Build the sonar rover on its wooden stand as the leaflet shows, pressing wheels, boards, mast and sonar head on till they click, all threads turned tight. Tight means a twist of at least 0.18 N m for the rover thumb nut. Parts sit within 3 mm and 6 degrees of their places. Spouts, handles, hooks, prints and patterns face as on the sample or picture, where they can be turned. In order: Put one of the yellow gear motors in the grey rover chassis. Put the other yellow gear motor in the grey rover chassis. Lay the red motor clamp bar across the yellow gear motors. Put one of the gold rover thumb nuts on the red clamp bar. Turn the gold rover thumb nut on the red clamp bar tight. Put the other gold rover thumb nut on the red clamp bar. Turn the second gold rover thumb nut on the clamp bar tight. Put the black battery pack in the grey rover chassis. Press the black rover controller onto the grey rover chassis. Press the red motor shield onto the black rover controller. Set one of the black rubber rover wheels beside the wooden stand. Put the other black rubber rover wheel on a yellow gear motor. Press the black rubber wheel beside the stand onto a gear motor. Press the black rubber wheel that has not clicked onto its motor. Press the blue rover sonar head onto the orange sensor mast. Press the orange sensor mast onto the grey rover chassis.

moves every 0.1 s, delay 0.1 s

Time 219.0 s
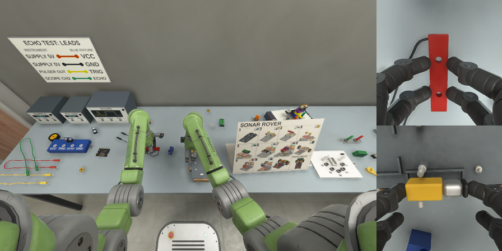C552 R502682347495600498501498400059t518461646i518536647m482550647r482450647e535632278 L447681353500600500501500400015t518514646i518483646m482484646r482516646e450632277 E500552

R501503499
R501503499
R501503499
R501502500
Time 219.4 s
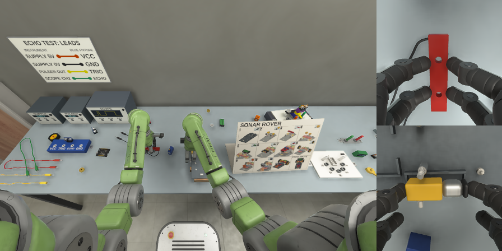C552 R502684347496600498501498400059t518461646i518536647m482550647r482450647e535632278 L447681353500600500501500400015t518514646i518483646m482484646r482516646e450632277 E500552

R502501501
R503500501
R502500501
R501500500501500500500
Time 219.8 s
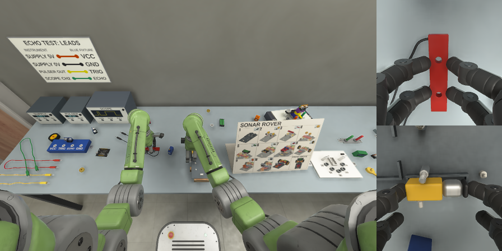C552 R503684348496600498501498400059t518461646i518536647m482550647r482450647e535632279 L447681353500600500501500400015t518514646i518483646m482484646r482516646e450632277 E500552

R500501499502500499500
R500502498502500498500
R499503497502500498500
R499503497
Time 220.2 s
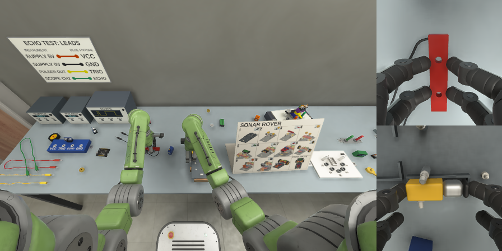C552 R503685348498600500501500400059t518461646i518537647m482550647r482450647e534633277 L447681353500600500501500400015t518514646i518483646m482484646r482516646e450632277 E500552

R500503498
hold
hold
Rt500499501i500491499
Rt500499500i500497500
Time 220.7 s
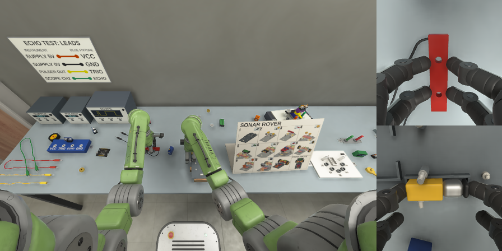C552 R502686348499600500501500400060t518460646i518536647m482550647r482450647e534633277 L447681353500600500501500400015t518514646i518483646m482484646r482516646e450632277 E500552

Ri500501500r500499500
Rt500501499i500502500m500502500r500498500
Rt500500499i500503500m500503500r500497500
Rm500501500r500499500
Rm500499500r500501500
Rt500500501m500497500r500503500
Rm500496500r500505500
R501498499m500495500r500505500
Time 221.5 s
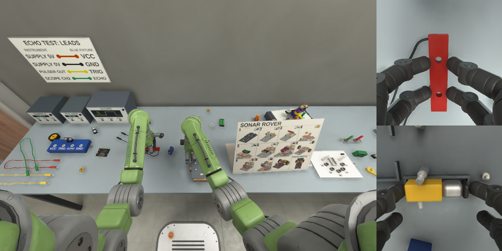C552 R502686347498600500501500400064t518459646i518539647m482550647r482450647e534633277 L447681353500600500501500400015t518514646i518483646m482484646r482516646e450632277 E500552

R501492499m500495500r500505500
R500484499
R499476498t500499500i500501500
R496469497t500497500i500504500 L502498499
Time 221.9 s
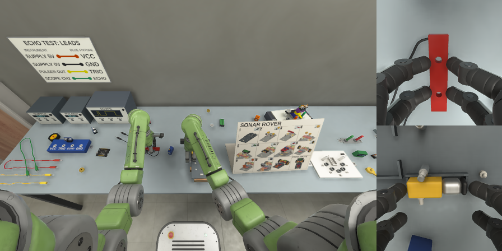C552 R502682347498600500501500400064t518459646i518539647m482545647r482455647e534632277 L447681353500600500501500400015t518514646i518483646m482484646r482516646e450632277 E500552

R491460492t500496500i500506500 L509494497
R489456485 L518489495
R499457475e502478486 L532483493e504498499
R514463466500500499500 L544479493500501500500
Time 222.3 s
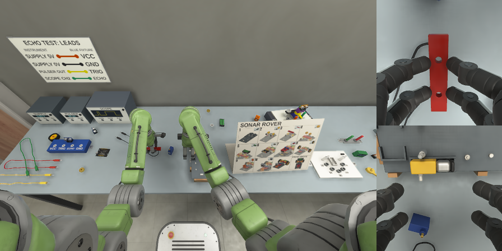C552 R499666343498600501501501400073t518455646i518544647m482545647r482455647e534625275 L452679351500600500501500400015t518514646i518483646m482484646r482516646e452631276 E500552

R530474462 L553480496
R542484463m500501500 L556485498500501499500
R547490465 L557487502
R547493465 L557490504
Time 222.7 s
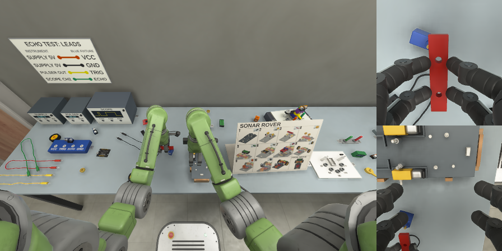C552 R512657329499600502501502400074t518455646i518545647m482545647r482455647e542623260 L473673351500600500499500400015t518514646i518483646m482484646r482516646e459629278 E500552

R542497463498500499500 L557493504
R536498462 L556495502500501499500
R524500466 L555497500
R512501473 L554499498
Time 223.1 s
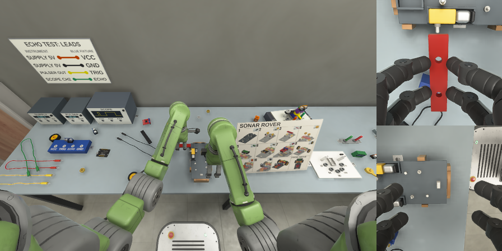C552 R528656315499600501501501400074t518455646i518545647m482545647r482455647e549622244 L496670352500600500499500400015t518514646i518483646m482484646r482516646e468624284 E500552

R504502484499500499500 L547503497501501499500
L538506497
L525510497
L513512498
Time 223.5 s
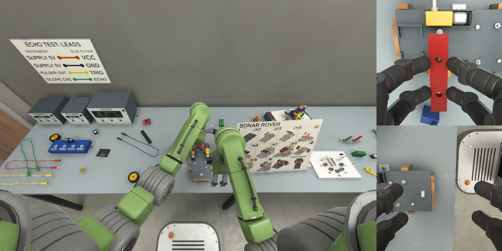C552 R529656310500600500501500400074t518455646i518545647m482545647r482455647e550622241 L515672352501600500498500400015t518514646i518483646m482484646r482516646e476622286 E500552

L504512498
R499499498 L500510498
hold
L499501499
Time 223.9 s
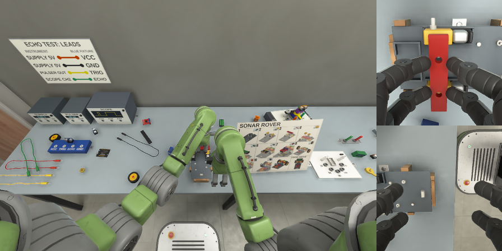C552 R530656309500600500501500400074t518455646i518545647m482545647r482455647e550622240 L517677351501600500498500400015t518514646i518483646m482484646r482516646e476623286 E500552

hold
hold
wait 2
R498500499
hold
